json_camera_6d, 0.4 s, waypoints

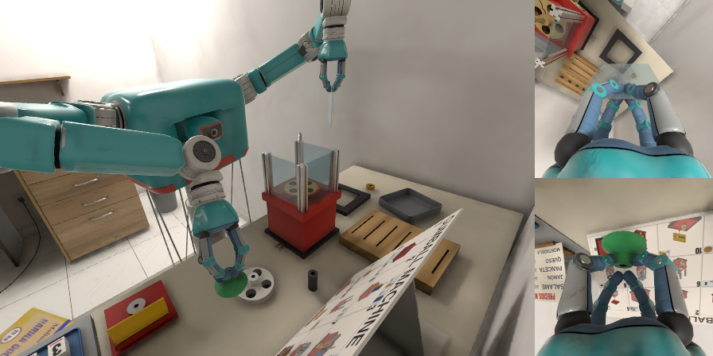R -64 165 417, 31 94 -15, 85 -34 -41, 17, tips 0 -23 122, 21 0 122, 0 8 117, -10 0 117. L 195 -275 737, 7 89 45, -58 -32 74, 1, tips 0 8 122, 8 0 122, 0 -7 122, -7 0 122. Base. Camera 484, -7 -89 -45
{"right": {"position": [-0.064, 0.165, 0.417], "rotation": [0.434, 0.004, 0.901, 0.847, -0.341, -0.407], "gripper": 0.017, "thumb": [0.000, -0.023, 0.122], "index": [0.021, 0.000, 0.122], "middle": [0.000, 0.008, 0.117], "ring": [-0.010, 0.000, 0.117]}, "left": {"position": [0.195, -0.275, 0.737], "rotation": [-0.808, 0.316, -0.498, -0.585, -0.324, 0.744], "gripper": 0.001, "thumb": [0.000, 0.008, 0.122], "index": [0.008, 0.000, 0.122], "middle": [0.000, -0.007, 0.122], "ring": [-0.007, 0.000, 0.122]}, "base": [0.000, 0.000, 0.000]}

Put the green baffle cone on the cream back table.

{"right": {"position": [-0.091, 0.259, 0.407], "rotation": [0.480, 0.011, 0.877, 0.834, -0.315, -0.453], "gripper": 0.002, "thumb": [0.000, -0.013, 0.118], "index": [0.007, -0.003, 0.116], "middle": [0.000, 0.007, 0.117], "ring": [-0.009, 0.000, 0.117]}, "left": {"position": [0.195, -0.275, 0.738], "rotation": [-0.808, 0.316, -0.498, -0.585, -0.324, 0.744], "gripper": 0.000, "thumb": [0.000, -0.010, 0.110], "index": [-0.019, -0.003, 0.100], "middle": [0.000, 0.022, 0.099], "ring": [0.020, -0.003, 0.100]}, "base": [0.000, 0.000, 0.000]}
